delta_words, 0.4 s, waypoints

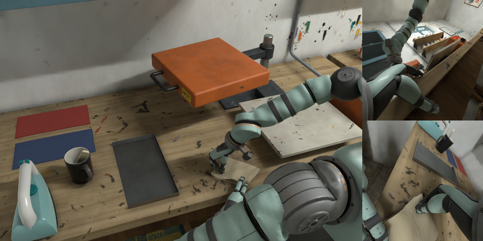R 125 816 782, 17 98 -3, -96 17 20, 0, tips 11 37 105, 17 40 105, 4 41 105. L 184 858 709, 36 57 74, -24 82 -52, 81, tips 13 4 105, 18 -85 105, 3 -95 105. Camera 832, -1 61 79, 100 1 0

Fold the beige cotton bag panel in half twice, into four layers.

R down 1t503517494i499489496m500496498 L left 3 down 1 away 2 tipaway 0t500500500i500502501m500502500
